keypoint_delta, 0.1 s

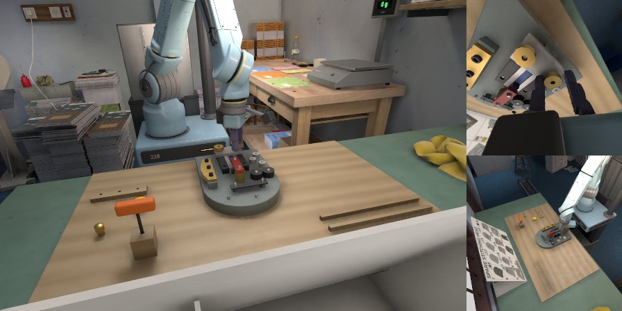R -5 273 615, 0 100 0, 31 0 95, 30. Camera 349, -2 44 90, 100 4 0

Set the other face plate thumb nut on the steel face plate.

R502499499507499497492499501
